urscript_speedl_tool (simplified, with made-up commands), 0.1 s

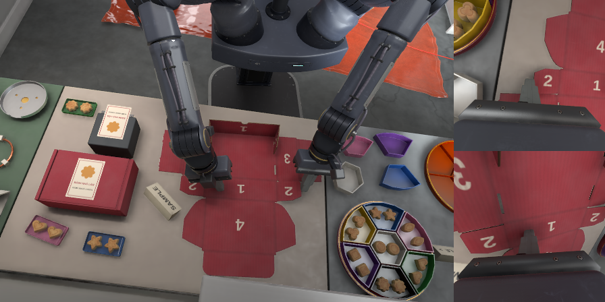R 37 795 262, 33 93 -15, 94 -34 0, 0. L 278 789 265, -10 92 -39, -99 -10 2, 0. Base. Camera 811, 7 90 42, 100 -7 0

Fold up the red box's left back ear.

right: speedl(in_tool([0.000, 0.000, 0.000, 0.00, 0.00, 0.00]), a=5)
right: rq_move(255)
left: speedl(in_tool([0.010, 0.020, -0.038, -0.28, 0.06, -0.43]), a=5)
left: rq_move(254)
set_base([0.000, 0.000, 0.00])
